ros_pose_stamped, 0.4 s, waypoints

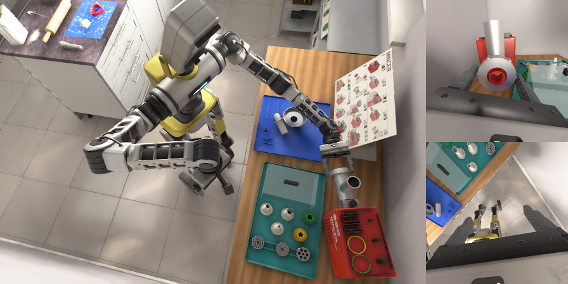R 404 -230 1260, 0 0 -100, 0 -100 0, 110. L 688 187 961, 71 -70 3, -66 -69 -31, 81. Base. Camera 627 -367 2076, -35 25 -90, 73 68 -9
right_pose: {position: {x: 0.4039, y: -0.2298, z: 1.2597}, orientation: {x: -1.000, y: 0.000, z: 0.000, w: 0.000}}
right_gripper: {position: 0.1100}
left_pose: {position: {x: 0.6878, y: 0.1865, z: 0.9614}, orientation: {x: 0.595, y: -0.361, z: 0.699, w: 0.164}}
left_gripper: {position: 0.0809}
base: {forward: 0.0000, left: 0.0000, turn_left: 0.000}

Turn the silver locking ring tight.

right_pose: {position: {x: 0.4045, y: -0.2298, z: 1.2596}, orientation: {x: -1.000, y: 0.000, z: 0.000, w: 0.000}}
left_pose: {position: {x: 0.6891, y: 0.1870, z: 0.9614}, orientation: {x: 0.512, y: -0.469, z: 0.719, w: 0.021}}
left_gripper: {position: 0.0710}
base: {forward: 0.0001, left: 0.0000, turn_left: 0.000}
